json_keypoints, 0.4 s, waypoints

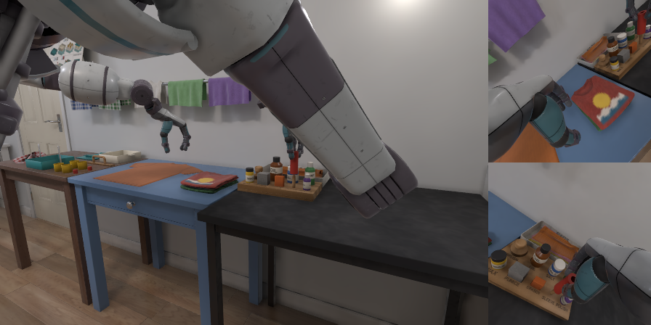R 800 -24 945, 1 -2 -100, 99 10 0, 19, tips 21 37 153, 29 75 154, 6 77 154. L 633 433 956, 0 0 -100, -99 15 0, 60, tips 22 -18 153, 30 -98 154, 6 -98 154. Base. Camera -110 -418 1120, 81 55 -21, 56 -83 -1
{"right": {"points": [799.6, -21.1, 1065.3, 780.7, -25.9, 945.2, 819.7, -21.8, 945.4], "thumb": [21.2, 36.5, 153.0], "index": [29.5, 75.5, 154.3], "middle": [5.7, 76.7, 154.1]}, "left": {"points": [633.5, 433.0, 1076.1, 593.5, 438.7, 956.3, 672.5, 426.5, 956.0], "thumb": [21.6, -17.8, 153.2], "index": [29.5, -98.0, 154.2], "middle": [5.6, -98.5, 154.4]}, "base": [0.0, 0.0, 0.000]}

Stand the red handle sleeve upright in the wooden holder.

{"right": {"points": [799.8, -20.9, 1061.2, 788.3, -24.9, 941.2, 812.5, -22.3, 941.2], "thumb": [23.3, 53.5, 148.2], "index": [29.1, 64.7, 150.6], "middle": [6.1, 70.1, 151.5]}, "left": {"points": [633.5, 432.9, 1076.1, 593.2, 438.7, 956.2, 672.7, 426.5, 955.9], "thumb": [21.6, -17.6, 153.2], "index": [29.5, -98.7, 154.1], "middle": [5.6, -98.2, 154.4]}}
